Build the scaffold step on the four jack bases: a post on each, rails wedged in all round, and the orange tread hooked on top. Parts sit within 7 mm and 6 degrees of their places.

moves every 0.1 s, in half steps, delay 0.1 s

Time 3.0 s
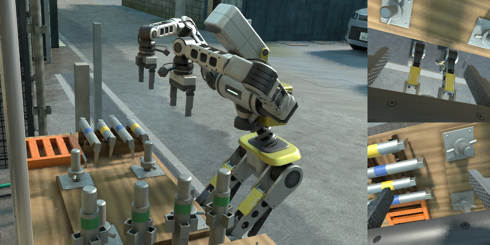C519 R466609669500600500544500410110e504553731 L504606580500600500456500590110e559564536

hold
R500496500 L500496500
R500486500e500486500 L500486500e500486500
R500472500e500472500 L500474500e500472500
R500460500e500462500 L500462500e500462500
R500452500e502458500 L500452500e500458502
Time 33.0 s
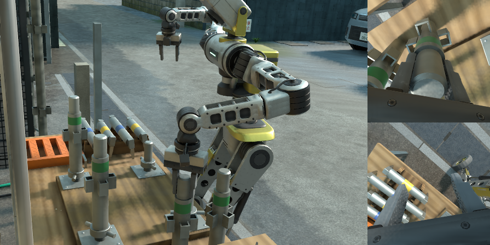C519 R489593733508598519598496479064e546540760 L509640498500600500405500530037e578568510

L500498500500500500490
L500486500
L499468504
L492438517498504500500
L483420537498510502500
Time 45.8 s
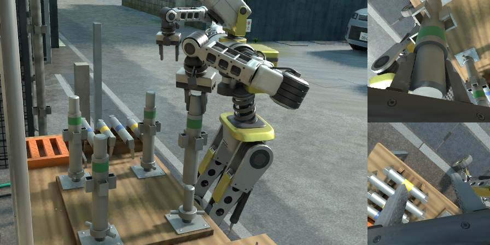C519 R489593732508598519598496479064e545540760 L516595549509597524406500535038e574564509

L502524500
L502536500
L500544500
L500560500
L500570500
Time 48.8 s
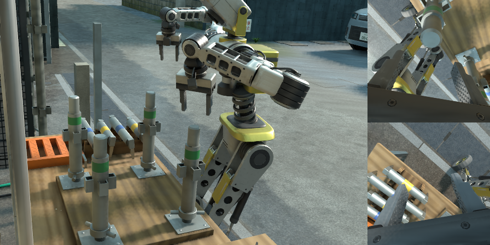C519 R489593733508598519598496479064e545540760 L516596549509597524407500536070e575564509

hold
hold
hold
hold
B500500501
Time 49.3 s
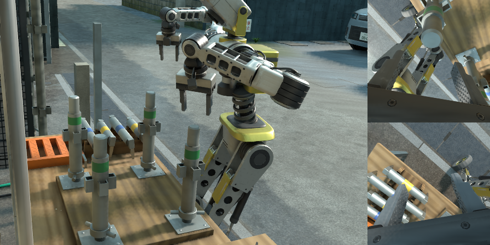C519 R489593733508598519598496479064e545540760 L516596549510597524407500536070e575564509

B499500508
B498500519
B497500532
R500500498 L502500500500498500500 B496500544
R498500498 B496500555
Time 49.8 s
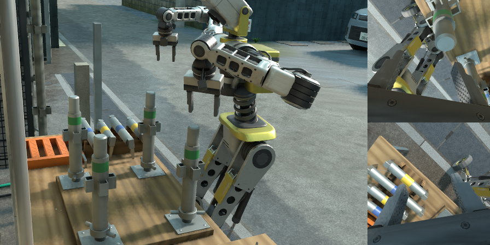C519 R483593728507598520599496486064e540540760 L524596546508597525404500529070e582564510

B495500563
B494499570
B494499574
B494499577
L500500500 B494500577
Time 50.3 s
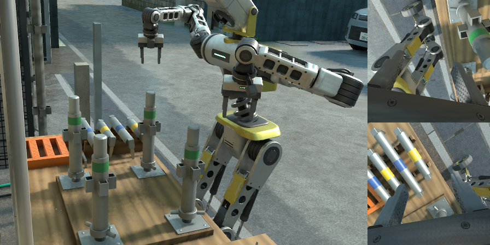C519 R466593707502598521599496511064e514540752 L551596542501597526400500504070e615564521

R500500498 B494500574
B494500569
B495500562
R500500502 B495500553
B496500543
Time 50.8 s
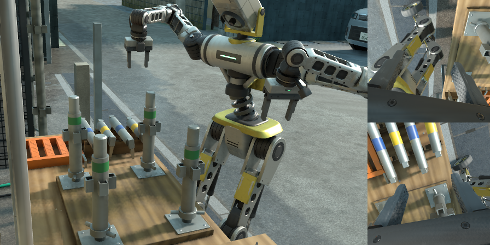C519 R455593681496598521593496536064e488540737 L579596543494597525402500478070e648564541

B497500532
B499500519
R500500502 L498500498
hold
hold
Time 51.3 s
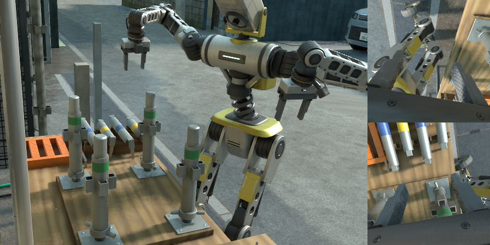C519 R453593673494598520590496544064e480540730 L588596545492597525405500470070e659564551

hold
R499518510498500498500
R499540524497500494500
R499560538495502491500
R498576547494502489500
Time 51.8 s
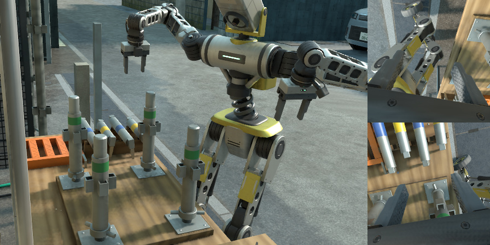C519 R453599676497598519590494544064e483539731 L588596545492597525405500470070e658564550

R499584553492502489500
R499586555492502489500
R499584555492502489500
R499584555494502489500
R501584554494502489500
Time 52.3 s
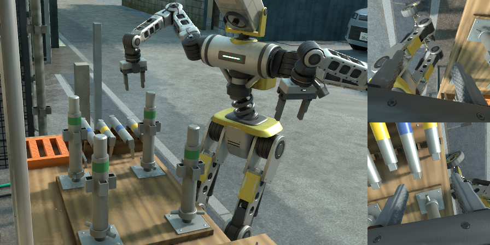C519 R453621691509599512590487542064e491538734 L588596545492597525405500470070e658564550

R501586552492502489500
R501586554492502489500e484524502
R501584554494502489500
R503584552494502489500
R503584552492502489500
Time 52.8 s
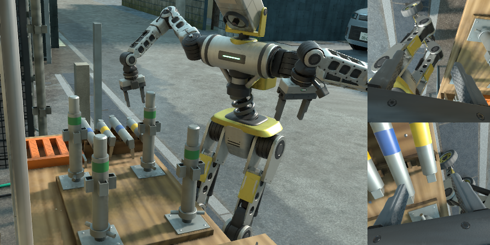C519 R453645705520598505589480542064e488543735 L588596545492597525405500470070e658564550

R503582554492502489500
R503578552494502489500
R503564540495502493500
R502544528497500494500
R500522516
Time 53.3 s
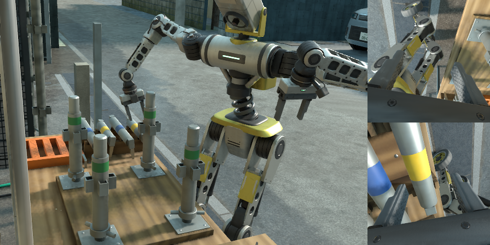C519 R454665718529596499587474542064e478552732 L588596545492597525405500470070e658564550

R499506504500500500500
hold
hold
hold
R500522500498500502500
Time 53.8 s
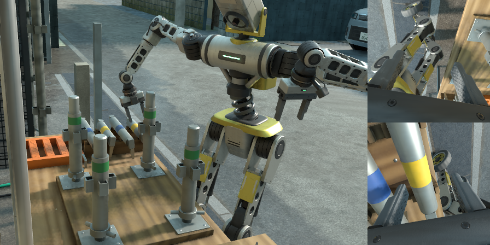C519 R454666719530596498587474542064e477554732 L588596545492597525405500470070e658564550

R500546498
R499562496
R498566498
R498554502e455528464
R498536502500500502500e463516469
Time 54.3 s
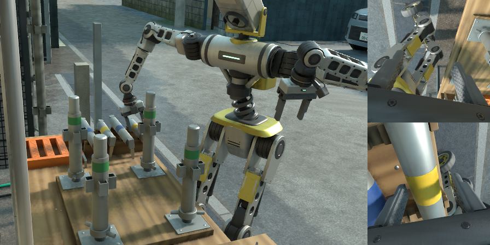C519 R454680718529596498587475542064e469561727 L588596545492597525405500470070e658564550

R500518502
R500506500
hold
R500500500500500500460
R500500500500500500460
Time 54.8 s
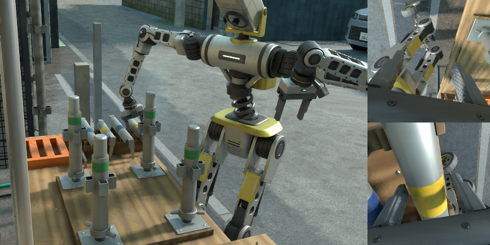C519 R454683719528596498587475542064e464563723 L588596545492597525405500470070e658564550

R500500500500500500460
R500500500500500500490
R500498500500500500490
R500484500500500500490
R502464500e518472514
R502434500
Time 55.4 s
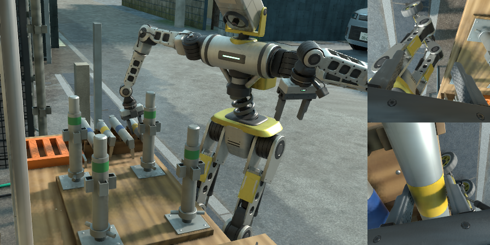C519 R454683719528596498587476542042e465562724 L588596546493597525405500470070e658564550

R500406498
R499392492498502500500
R499394480498506500500
R500406454500512500500
R498420428500518500500
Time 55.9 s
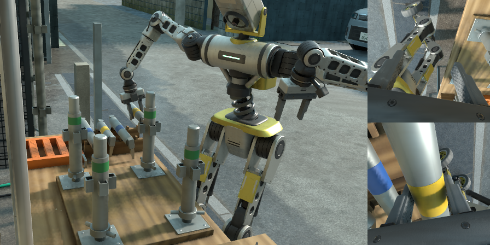C519 R454660717527596497588476540042e478547731 L588596546493597525405500470070e658564550

R498430411500520500500
R497436407500522502500
R499436405500522502500
R499436405500522500500
R499434405498524502500
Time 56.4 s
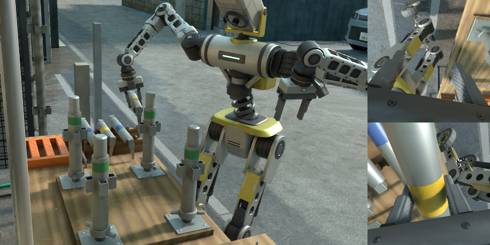C519 R453641694525597493595477523042e482539731 L588596545493597525405500470070e658564550

R499434405498524502500
R501434407500522502500
R501436407500522500500
R501434407498522502500e472522490
R501432407498524502500
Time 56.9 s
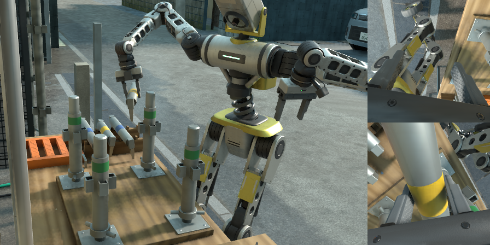C519 R453624669522597489598478502042e479539729 L588596545493597525405500470070e658564550

R503432407498524502500
R505434406500522500500
R505434406498522502500
R506434408498524502500
R510434410498524502500
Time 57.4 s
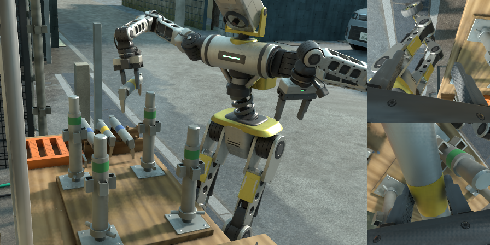C519 R454607645517597485596480481042e465549722 L588596545493597525405500470070e658564550

R510434410498522502500e414622387
R510436408498522502500e427592367
R513440403500524502500e443536361
R518456399500526502500e459498378
R520470394498526502500e473476393
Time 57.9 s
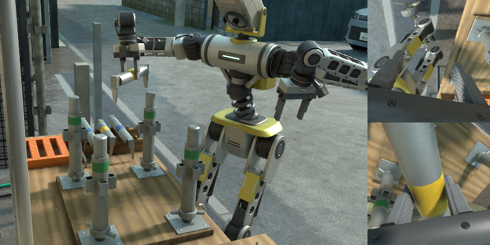C519 R457591620512598483590482460042e445573692 L588596545493597525405500470070e658564550

R522482392498526502500e484464401 Le500500500
R523490390498528502500e491452404
R523494390499528504500e501456407
R526496392498528502500e508474400
R528496393498528502500e516480399
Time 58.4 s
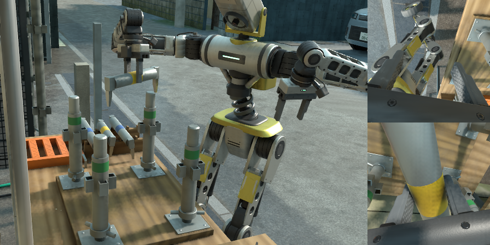C519 R462587591504598482577485438042e441564664 L588596545493597525405500470070e658564550

R528496393498528502500
R529494391498528502500
R532494393498528502500
R532494393498528502500
R530494397498528502500
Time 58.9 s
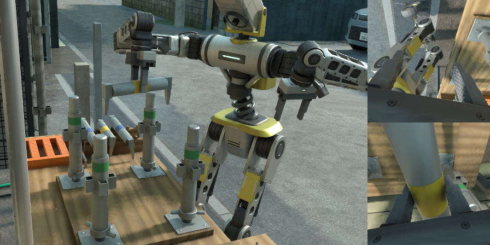C519 R470587563497598483559488420042e449559636 L588596545493597525405500470070e658564550

R527496416498522500500
R520496439496516501500
R508494467496508501500
hold
hold
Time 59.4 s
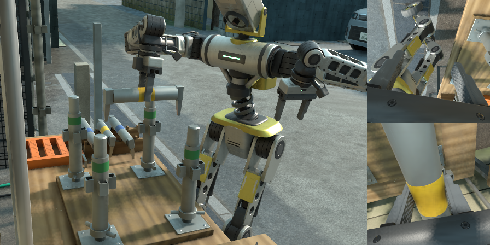C519 R476587543492598483543488411042e461556619 L588596545493597525405500470070e658564550

hold
R505520491502500500500
R510544483502502500500
R514568472
R516580468e519536477
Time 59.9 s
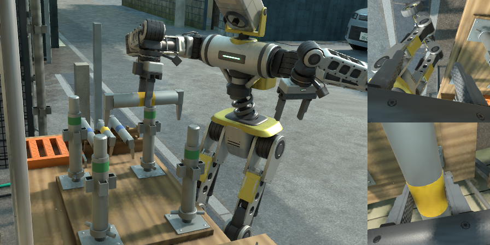C519 R477592541492598484543489410042e462558617 L588596545492597525405500470070e658564550

R519588465e523536475
R517584465500500500500e527534476
R514570472e524532483
R509558481e518528487
R507550489e511526494
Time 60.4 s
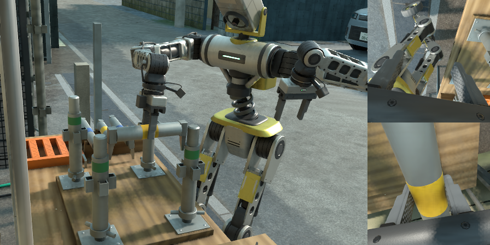C519 R481615532492598484542489410042e469568611 L588596545492597525405500470070e658564550

R503546495e504522501
R500546502
R500544502
R500544500
R502544500
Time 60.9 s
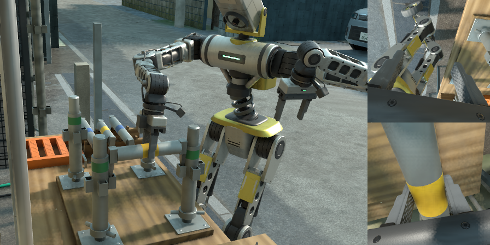C519 R481629531492598484542489410042e471575610 L588596545492597525405500470070e658564550

R502542502
R500536502
R500518500
R500508502
hold
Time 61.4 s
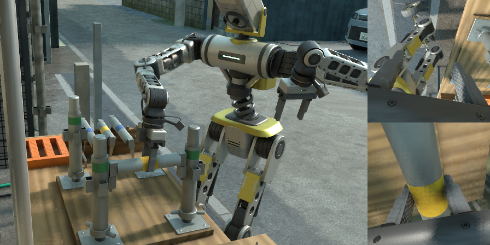C519 R481638531493598484543488410042e472580611 L588596546492597525405500470070e658564550

hold
R500506502502500500522
hold
R500504500
R500496500
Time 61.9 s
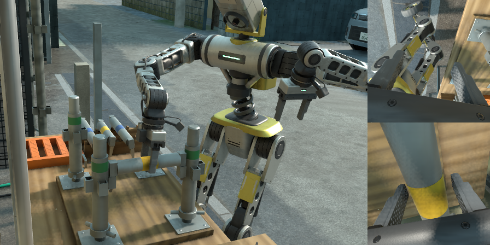C519 R481639531493598484543489410064e472580611 L588596545492597525405500470070e658564550

R500480500
R498464502
R494438513500502500500e479466507
R490422528500506500500
R476446558502516498500
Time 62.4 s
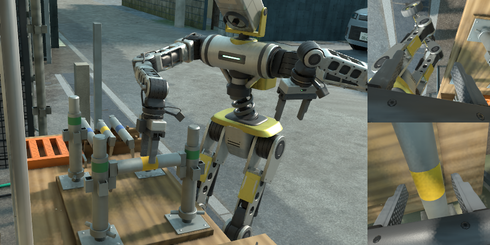C519 R481629532492598484542489410064e470577611 L588596545492597525405500470070e658564550

R466484587501524496500
R458512603501526496500
R458522605504528497500e437512587
R460528604504528497500
R460530604503528495500
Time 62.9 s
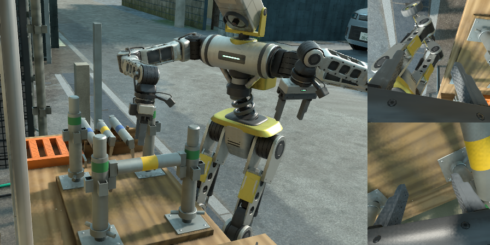C519 R471627556491599487521489403064e453576629 L588596545492597525405500470070e658564550

R460530606501528496500
R460528604501526496500
R464530604503526495500
R464530604503528495500
R466528604504528497500e490498600
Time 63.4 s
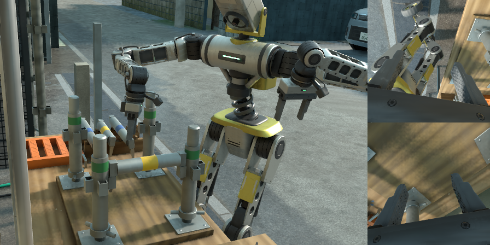C519 R461634584492599490495490401064e444580656 L588596545492597525405500470070e658564550

R466528606502526498500e496488603
R468528605501526496500
R468528605501526496500
R470528605503526495500
R472528605504526497500
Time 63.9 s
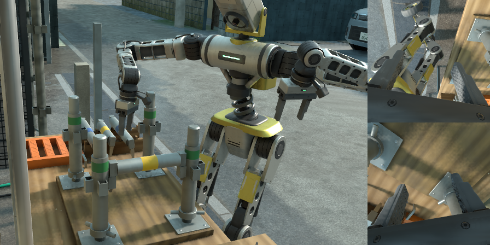C519 R452642613493600493471491405064e444578685 L588596545492597525405500470070e658564550

R474526605502528498500
R474526606501528496500
R474528608501526496500
R476528606502526498500
R478526606502526498500
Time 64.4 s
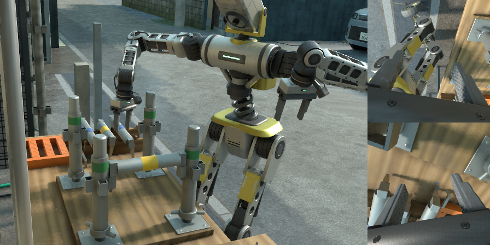C519 R445649642495600496447494415064e453569709 L588596545492597525405500470070e658564550

R480526608501526496500
R480528608501526496500
R480528608504526497500
R482526607504526497500e537468533
R482526607501528496500e534476528
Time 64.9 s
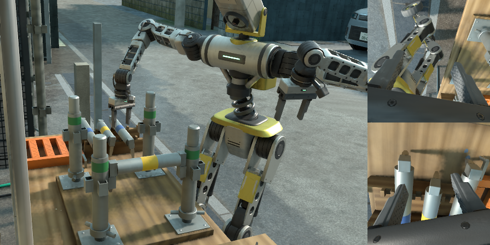C519 R440657671497600499428497430064e464558722 L588596545492597525405500470070e658564550

R484526607501528496500
R485528609502526498500
R484526607502526498500
R486524605502524498500
R489520584502520498500
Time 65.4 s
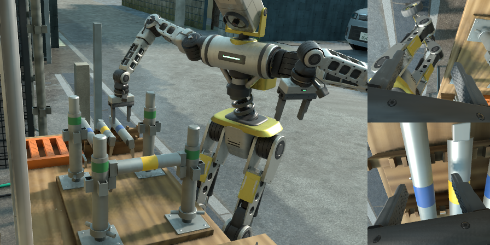C519 R436664700501600500413501451064e471552727 L588596545492597525405500470070e658564550

R492516560502514498500
R494508531
R499502510500502500500
hold
hold
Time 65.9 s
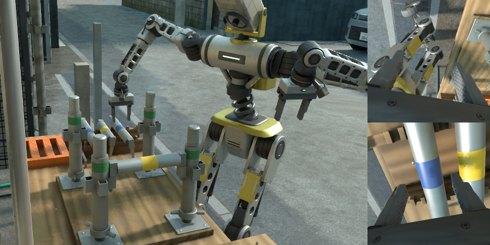C519 R435667711502600500409502458064e471552728 L588596545492597525405500470070e658564550

R498522498
R498546498502500502500
R498562500
R498566500
R500556500
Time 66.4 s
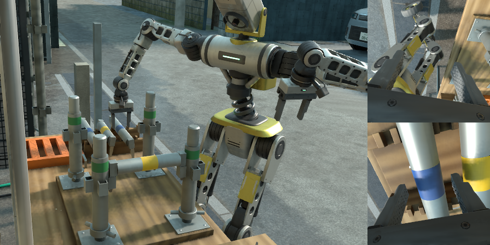C519 R434677711501600501409501458064e467557725 L588596545492597525405500470070e658564550

R500538500
R500518500
hold
hold
R500498500500502500460
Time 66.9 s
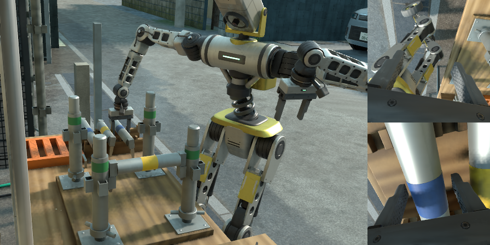C519 R434684710501600501409501458064e462563720 L588596545492597525405500470070e658564550

R500500500500502500460
R500500500500500500460
R500500500500500500490
R500498500500500500490
R500484500500500500490
R500466500
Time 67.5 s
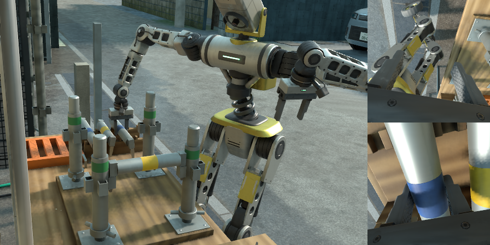C519 R435684710501600501409502459042e462563721 L588596545493597525405500470070e658564550

R498434502
R500404498498500500500e554452543
R499390494
R502390486
R503404461
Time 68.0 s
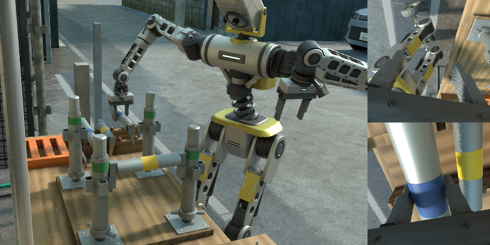C519 R434663710501600501409501459042e472552729 L588596546493597525405500470070e658564550

R503418431498500502500
R502434409
R503444403498500502500
R504450398
R504452398496498503500
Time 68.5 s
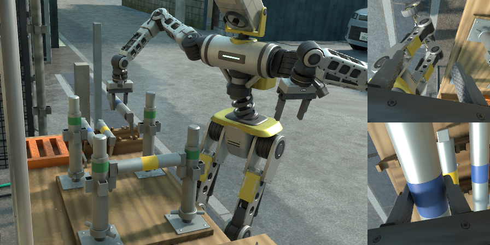C519 R435644690499600501409500459042e477546730 L588596545493597525405500470070e658564550

R504450398496498503500e472530486
R504448398
R502448399496500503500
R504450398
R504450398498498502500
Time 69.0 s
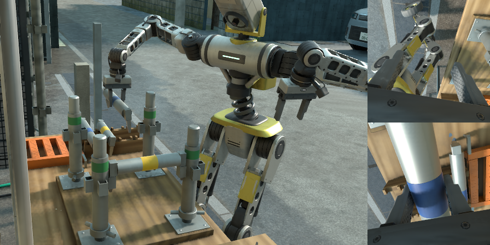C519 R436632663497600499409497459042e469553726 L588596545493597525405500470070e658564550

R504448398498498502500
R505448400497498505500
R505448400
R504448398496500503500
R504450398
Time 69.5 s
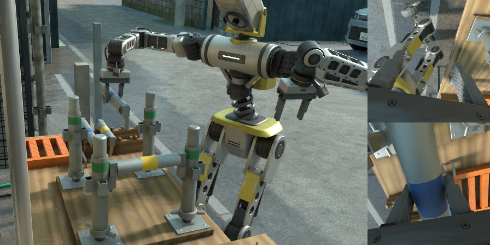C519 R437619636495600499409495458042e453566710 L588596545493597525405500470070e658564550

R505450400498500502500e458528401
R505448400498498502500
R504446398496498503500
R504448398496500503500
R505450400e488476401
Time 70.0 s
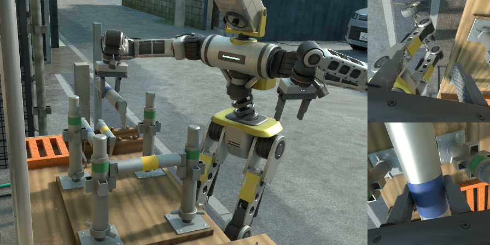C519 R437607609493600497409492459042e443574682 L588596545493597525405500470070e658564550

R505450400499498504500e495454406
R505446400497498505500e502442409
R507446400e512448410
R505448402496500503500e519458406 Le502496502
R505452406e528462407
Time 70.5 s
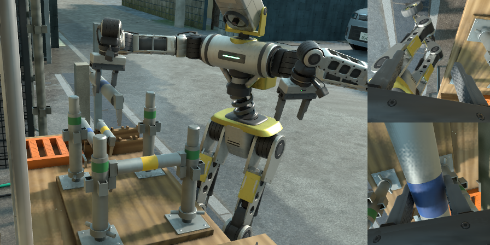C519 R438594582491599496410490458042e442563655 L588596545493597525405500470070e658564550

R504458423498500502500
R503466445
R500480474
hold
hold
